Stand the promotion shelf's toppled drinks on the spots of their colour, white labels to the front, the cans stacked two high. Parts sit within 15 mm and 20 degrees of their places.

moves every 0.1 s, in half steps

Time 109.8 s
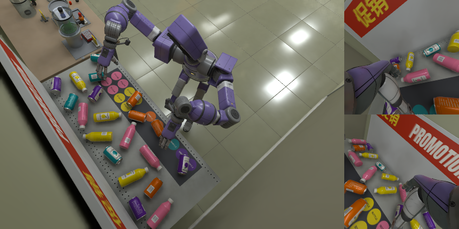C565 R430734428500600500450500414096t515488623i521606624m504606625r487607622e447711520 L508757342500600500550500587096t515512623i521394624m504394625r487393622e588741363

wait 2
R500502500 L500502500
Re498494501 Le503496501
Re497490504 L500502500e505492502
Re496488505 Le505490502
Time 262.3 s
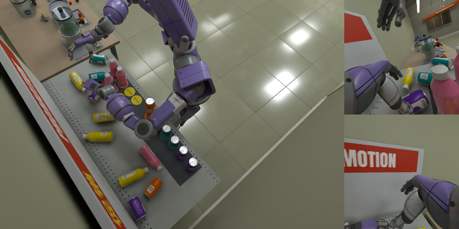C565 R392725438477577440406466492077t515501625i521593625m504593626r488593622e460694536 L400771423483593533587530461079t515500624i521406626m504407625r488406621e482733342

L485548515497500486500
L491538509498500492500
L495520503
L498508501500500500500
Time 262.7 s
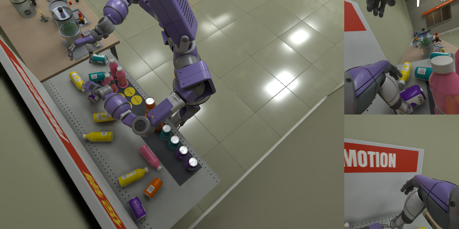C565 R392725438477577440406466492077t515501625i521593625m504593626r488593622e460694536 L398778425488594532588525460079t515500624i521406626m504407625r488406621e478735347

hold
hold
L498512501501500502500
L497526502
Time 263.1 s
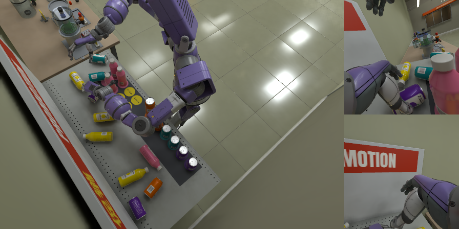C565 R392725438477577440406466492077t515501625i521593625m504593626r488593622e460694536 L398779425488594532588525460079t515500624i521406626m504407625r488406621e479736347

L495538503501500502500
L492542502t500497500i500502500m500503500r500504500
L492540502t500491500i500508500m500508500r500509500
L495536503t500488500i500511500m500512500r500513500e498510513
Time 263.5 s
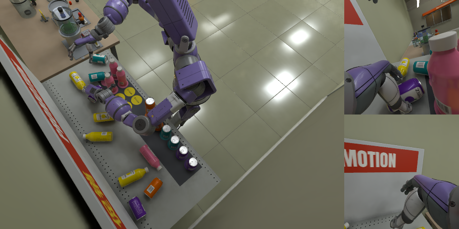C565 R392725438477577440406466492077t515501625i521593625m504593626r488593622e460694536 L396789425487594533588526460068t515495624i521412626m504412626r488412621e479740350

L495528503t500488500i500511500m500512500r500513500e499506510
L497520502t500489500i500511500m500512500r500512500e499506507
L498514501t500495500i500512500m500512500r500512500e500506504
L500512500500500500500t499500500i500500499m500501500r500500501e501504502
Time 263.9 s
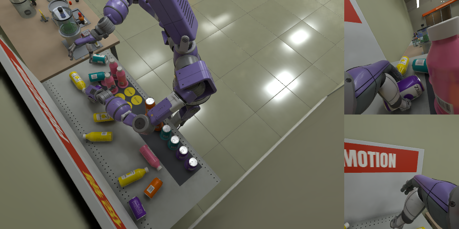C565 R392725438477577440406466492077t515501625i521593625m504593626r488593622e460694536 L395791426486593533588527460053t516490625i521422626m504423626r487424622e478741351

Lt499488499i500503499m500501499r500501500
Lt500475496i499508498m500503498r500502499
Lt501469494i499515498m500508498
Lt501471494i499516498m500509498
Lt501471494i500518498m501512498
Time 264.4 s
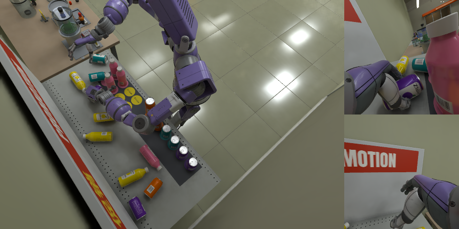C565 R392725438477577440406466492077t515501625i521593625m504593626r488593622e460694536 L396792426486593533588527460052t516487624i521420625m504420625r487421622e478741351

hold
Li500518497
L501502497t501470494
L501494497
L503480498
L503458498
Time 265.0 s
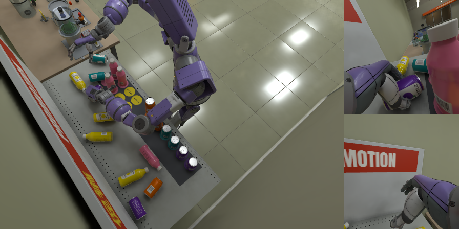C565 R392725438477577440406466492077t515501625i521593625m504593626r488593622e460694536 L396790426487594533588526460052t516488624i521421625m504421626r487421622e478740351

L503442498
L505440497
L506448499
L502468499
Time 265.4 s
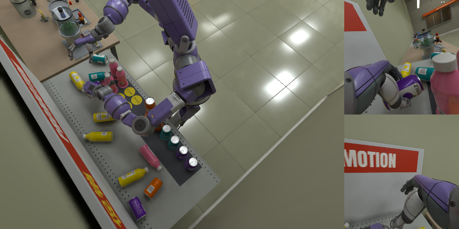C565 R392725438477577440406466492077t515501625i521593625m504593626r488593622e460694536 L397778425486593533588527460052t516488624i521421625m504421626r487421622e478736347

hold
hold
hold
L506478499504500500500
L515460494510502497500
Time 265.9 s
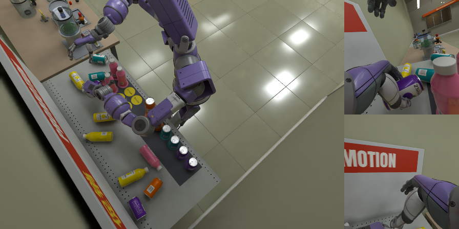C565 R392725438477577440406466492077t515501625i521593625m504593626r488593622e460694536 L397777425487593534588527461052t516488624i521421625m504421626r487421622e478735346

L529450482518504495500
L542450472526504493500
L552454462532502491500e550486442
L560458455535500489500e565490436
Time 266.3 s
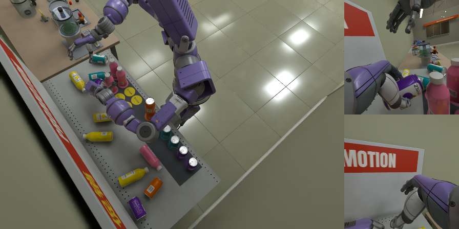C565 R392725438477577440406466492077t515501625i521593625m504593626r488593622e460694536 L404767421492588547588529463052t516488624i521421625m504421626r487421622e486732336

L565464448537496488500e576496439
L567470444538494490500e584500442
L568472441536494491500
L573478439536492491500
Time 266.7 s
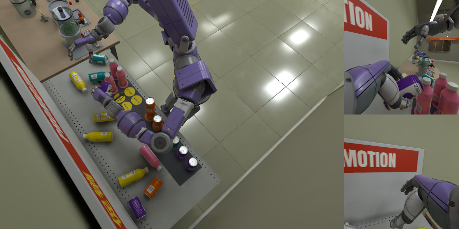C565 R392725438478577440406466492077t515501625i521593625m504593626r488593622e460694536 L420758409496570571592530475052t515488624i521421625m504421626r487421622e504731323

L571478438535490492500
L571482438533490493500
L568484441531490494500
L563488444528490493500
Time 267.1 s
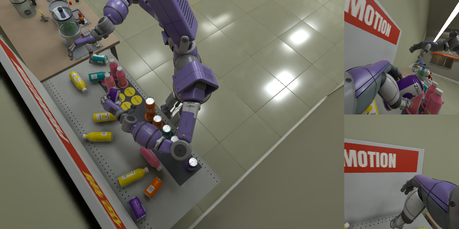C565 R392725438477577440406466492077t515501625i521593625m504593626r488593622e460694536 L433754397493553584595530488052t515488624i521421625m504421626r487421622e526733317

L557490450525490495500
L550492458520490496500
L543494462519492496500e568508508
L540494464517492497500e565518514
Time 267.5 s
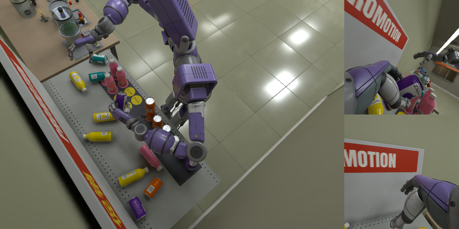C565 R392725438477577440406466492077t515501625i521593625m504593626r488593622e460694536 L446750386487537592596528502052t515488624i521421625m504421626r487421622e544732316

L542496465517492497500e568522519
L548496462519492496500e576528529
L556492453521488497500e591542548
L570492440523484496500e608554570
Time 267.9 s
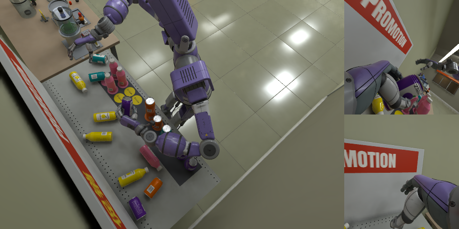C565 R392724438477577440406466492077t515501625i521593625m504593626r488593622e460694536 L454749379482527595596525511052t515488624i521421625m504421626r487421622e561739322

L580494435525482495500e608560591
L584492433526482497500e597558604
L586494432526482497500e584546606
L586496432526480497500e569530599
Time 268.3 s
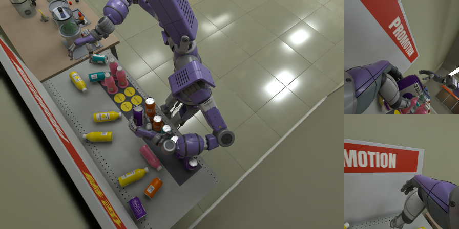C565 R392725438477577440406466492077t515501625i521593625m504593626r488593622e460694536 L473746362468508594593518531052t515488624i521421625m504421626r487421622e582750343

L587496433524480498500e555524595
L585496434522482499500e537528591
L586498436522480499500e525526587
L588498435521480500500e521520578
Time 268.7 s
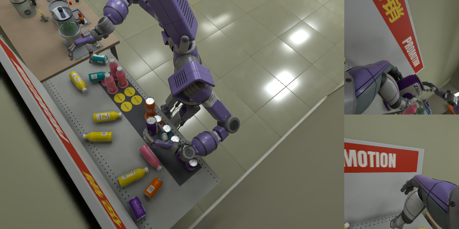C565 R392725438477577440406466492077t515501625i521593625m504593626r488593622e460694536 L491744347453494588587511547052t515488624i521421625m504421626r487421622e592754363

L588500437518480499500i499516497m499510497r501505499e511514560
L589502439518480499500e507510553
L589502441517480502500e502514545
L590504440515480503500e495516537
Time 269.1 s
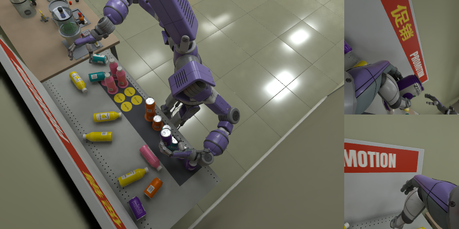C565 R392725438477577440406466492077t515501625i521593625m504593626r488593622e460694536 L510743333440484578579504561051t515488624i520421625m503421625r488422621e595756374

L591504442513480502500
L591506445511480503500
L587510451509480504500
L585514455507480505500
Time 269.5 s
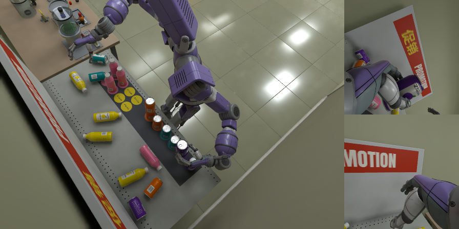C565 R392725438477577440406466492077t515501625i521593625m504593626r488593622e460694536 L529744320429478566568501573051t515488624i520421625m503421625r488422621e596756378

L579518461506484506500
L568522469503486505500e485516494
L550534479500490504500e476526498
L533546489500492504500e479522496
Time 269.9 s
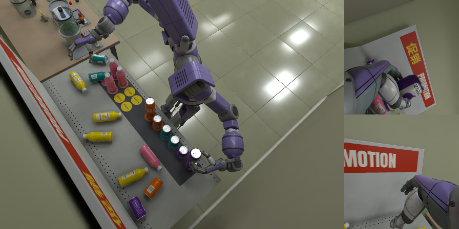C565 R392725438477577440406466492077t515501625i521593625m504593626r488593622e460694536 L544748312423474558559502580051t515488624i520421625m503421625r488422621e594758378

L515548494e487512493
L503544498
L500536500
L498528501
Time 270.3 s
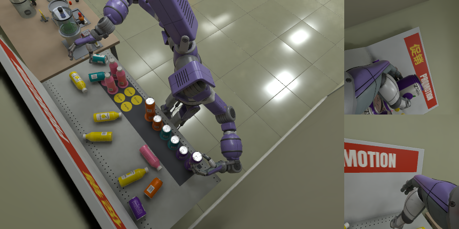C565 R392725438477577440406466492077t515501625i521593625m504593626r488593622e460694536 L546758311422473556558503581051t515488624i520421625m503421625r488422621e591761376

L498516501
hold
hold
L500502500
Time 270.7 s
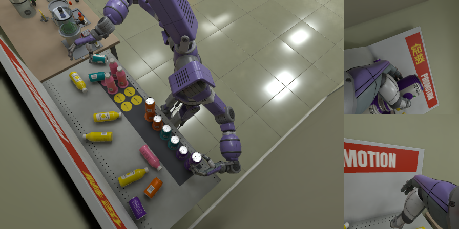C565 R392725438477577440406466492077t515501625i521593625m504593626r488593622e460694536 L546760311422473557558503581051t515488624i520421625m503421625r488422621e591761376

L500504500
L497506499
L497508499
L500508500
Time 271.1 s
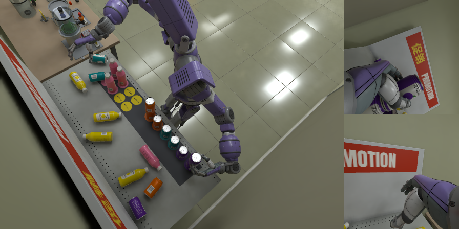C565 R392725438477577440406466492077t515501625i521593625m504593626r488593622e460694536 L545762311422473556558502581051t515488624i520421625m503421625r488422621e590762376

L500506500
L500504500
L500504500t500477496i500512499m501507499r500503500
L500502500500498500500t500492500i500504500m500503500r500501500
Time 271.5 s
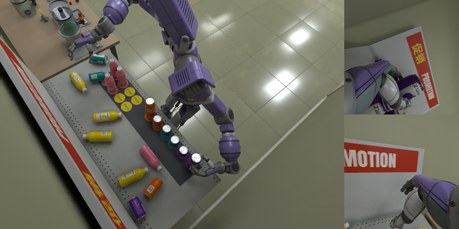C565 R392725438477577440406466492077t515501625i521593625m504593626r488593622e460694536 L545763311422473556558503581052t515488624i520421625m503421625r488422621e589762375

L501500502500496500500t500501500i500499500m500499500r500499500
Lt500501500i500499500r500499500
Lt500501500i500498500m500498500r500498500
Lt501501500i500497500m500497500r500497500
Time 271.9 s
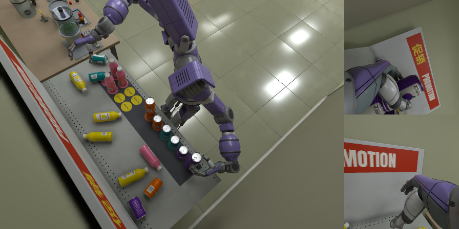C565 R392725438477577440406466492077t515501625i521593625m504593626r488593622e460694536 L546763311421473555557503582057t515491625i520419625m503419626r487420621e590762376

Lt501504500i500494500m500494500r500494500
Lt501506500i500493500m500492500r500491500
Lt500505500m501494500r500493500
Lt500502500
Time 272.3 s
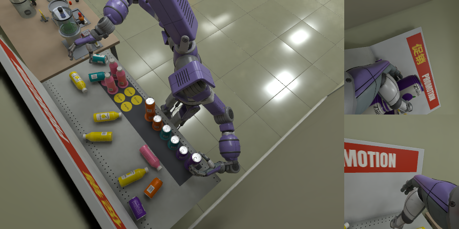C565 R392725438477577440406466492077t515501625i521593625m504593626r488593622e460694536 L546763311421473555557503582070t515496625i520412625m504411626r487411621e590762376

Lt500502500i501497500m501497500r500497500
L504494495t500503500i501495500m500496500r500496500
L511484491
L522472486i500498500e499498487
L530458481501500502500e500496484
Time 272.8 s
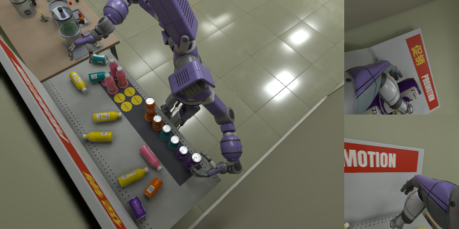C565 R392725438477577440406466492077t515501625i521593625m504593626r488593622e460694536 L548759309421473555557503582077t515499625i521407625m504408626r487407622e590762375

L530436483502500503500e508490489
L526420493502500508500e505494502
L511412512504498511500e499506523
L495412532504496511500e485524538
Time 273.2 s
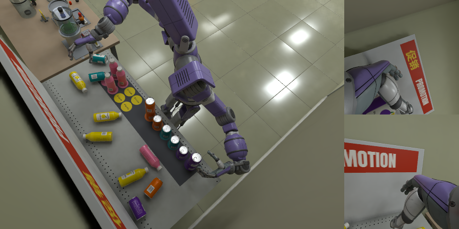C565 R392725438477577440406466492077t515501625i521593625m504593626r488593622e460694536 L553743308422468554556504583077t515499625i521407625m504408625r487407621e591761375

L482420554502498508500e468538550
L471434567500498504500e472532557
L467452569498498501500e486516561
L467466569496500497500e494506563
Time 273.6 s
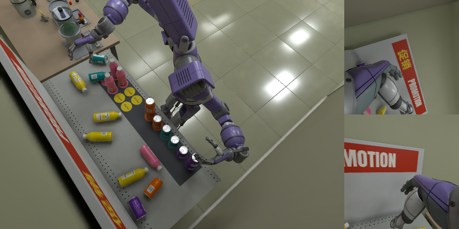C565 R392725438477577440406466492077t515501625i521593625m504593626r488593622e460694536 L548728321422466552554505584077t515499625i521407625m504408625r487407621e586767388

L470480560497502495500e491506549
L472488552498502492500e476516534
L476494543498504492500e468522520
L481500531500504491500e474518510
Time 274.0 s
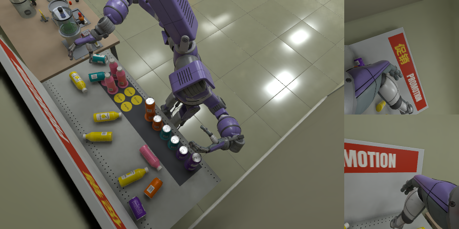C565 R392725438477577440406466492077t515501625i521593625m504593626r488593622e460694536 L542725333421471554556504583077t515499625i521407625m504408625r487407621e582769396

L489502517e485510506
Le494504501
hold
hold
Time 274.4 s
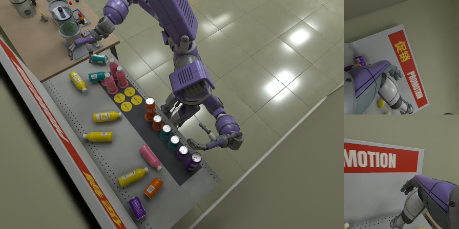C565 R392725438477577440406466492077t515501625i521593625m504593626r488593622e460694536 L540725336421473555556502583077t515499625i521407625m504408625r487407621e580771397

hold
B500502504
B500506512
B500511521
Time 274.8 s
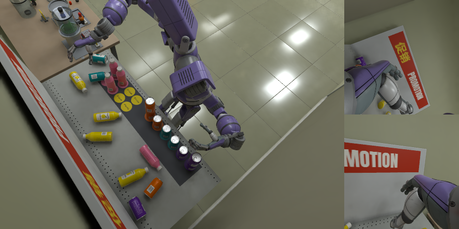C565 R393725433479577440406466490077t515501625i521593625m504593626r488593622e459694534 L543725335420473553554503584077t515499625i521407625m504408625r487407621e581771396

B499516530
B499520537
B499523544
B498526551
